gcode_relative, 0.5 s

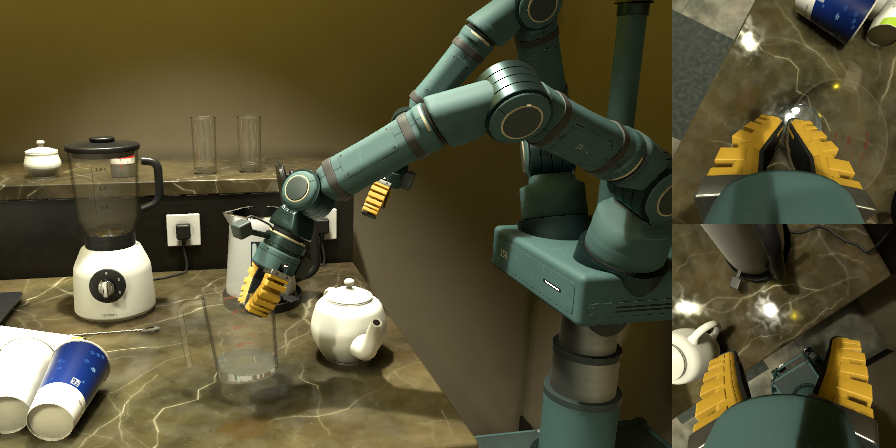R 475 -155 223, 31 -15 -94, -43 -90 0, 77. L 761 208 158, 48 15 -87, 29 -96 -1, 1. Camera 810 1168 533, -18 -95 -25, -98 18 1

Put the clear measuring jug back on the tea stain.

T1 G91 G1 X0.0 Y0.0 Z0.0 A0.0 B0.0 C0.0 S76.0
T2 G91 G1 X37.3 Y57.9 Z-2.1 A0.0 B-0.1 C-19.7 S0.3
